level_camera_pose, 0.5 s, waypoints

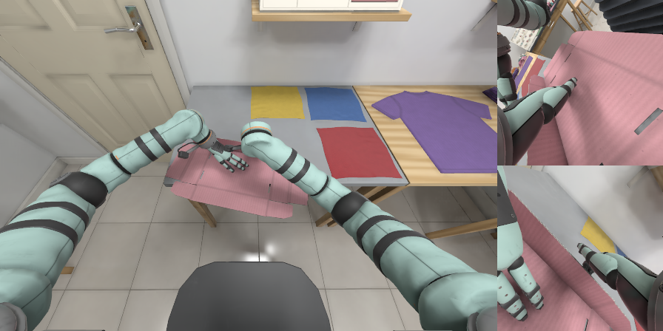R 28 482 369, 0 100 0, 21 0 98, 0, tips 54 80 67, 19 65 87, 4 71 94. L -96 518 344, -11 98 14, -97 -14 22, 25, tips 47 -87 62, 22 -120 82, 4 -129 85. Base. Head 0 45. Camera 1280, 0 84 54, 100 0 0
R507621342500600500521500598000t500500500i500500500m500500500 L476629336489598514403486522025t500500500i500500500m500500500 B500500500 E500500

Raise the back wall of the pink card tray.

R507622345500600500521500598000i500502500 L475631336485598514404483521011t500500501i500497496m495515514
